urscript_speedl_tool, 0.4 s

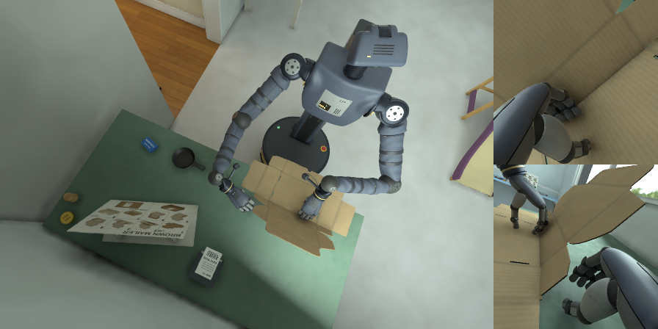R 82 1169 157, 50 86 -11, 55 -41 -73, 26, tips 15 27 124, 21 68 126, 3 68 125, -13 68 121, -28 70 109. L 341 1179 129, 0 100 1, 52 -1 85, 39, tips 15 -19 125, 21 -72 125, 4 -74 125, -13 -75 121, -27 -77 110. Base. Camera 1981, 5 96 28, 100 -5 0

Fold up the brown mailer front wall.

speedl(in_tool([0.023, -0.008, -0.005, 0.00, 0.04, -0.01]), a=5) # right
rq_move(185) # right
set_thumb([0.000, 0.000, 0.000]) # right
set_index([0.000, 0.000, 0.000]) # right
set_middle([0.000, 0.000, 0.000]) # right
set_ring([0.000, 0.000, 0.000]) # right
set_little([0.000, 0.000, 0.000]) # right
speedl(in_tool([0.001, 0.001, 0.012, 0.11, -0.01, 0.02]), a=5) # left
rq_move(141) # left
set_thumb([0.000, 0.000, 0.000]) # left
set_index([0.000, -0.006, 0.000]) # left
set_middle([0.000, 0.000, 0.000]) # left
set_ring([0.000, 0.000, 0.000]) # left
set_little([0.000, 0.000, 0.000]) # left
set_base([0.000, 0.000, 0.000])
